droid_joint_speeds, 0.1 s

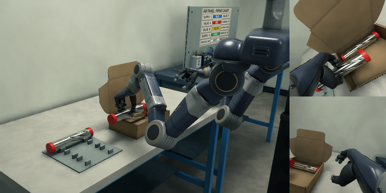R joints -29 28 71 114 38 -89 -25, 514 -232 187, 44 53 -73, 88 -11 45, 46, tips 15 16 124, 23 77 125, 6 77 125, -10 40 66, -22 39 59. L joints 20 44 -43 92 17 -93 28, 562 132 113, -7 0 -100, -100 0 7, 34, tips 15 -22 124, 24 -70 125, 6 -70 125, -10 -43 56, -22 -42 51. Torso joints 543. Base. Camera -277 1097 610, 58 -75 -31, -78 -62 4

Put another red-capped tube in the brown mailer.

[0.00, 0.00, 0.00, 0.00, 0.00, 0.00, 0.00, 0.52, 0.000, 0.000, 0.000, 0.000, 0.000, 0.000, 0.000, 0.000, 0.000, 0.000, 0.000, 0.000, 0.000, 0.000, 0.000, -0.64, 0.21, -0.01, -0.29, -0.07, -0.15, 0.46, 0.80, 0.000, 0.000, 0.000, 0.000, 0.000, 0.000, 0.000, 0.000, 0.000, 0.000, 0.000, 0.000, 0.000, 0.000, 0.000, 0.000, 0.000, 0.000, 0.00]
